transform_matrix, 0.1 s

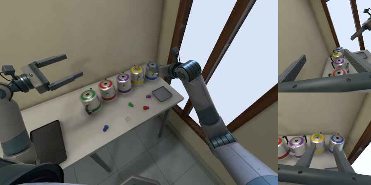R 709 47 244, 68 52 -51, 57 -82 -9, 58. L 520 429 336, 87 -49 -7, -50 -84 -22, 128. Camera 131 19 663, 65 14 -74, 22 -98 0
right matrix: 0.463 0.565 0.683 0.709 0.229 -0.820 0.524 0.047 0.856 -0.086 -0.509 0.244; gripper: 0.058
left matrix: -0.046 -0.496 0.867 0.520 -0.224 -0.841 -0.493 0.429 0.973 -0.217 -0.073 0.336; gripper: 0.128

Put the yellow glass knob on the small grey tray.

right matrix: 0.490 0.528 0.693 0.734 0.273 -0.849 0.453 0.102 0.827 -0.032 -0.561 0.230
left matrix: -0.047 -0.496 0.867 0.519 -0.225 -0.840 -0.493 0.429 0.973 -0.218 -0.072 0.336
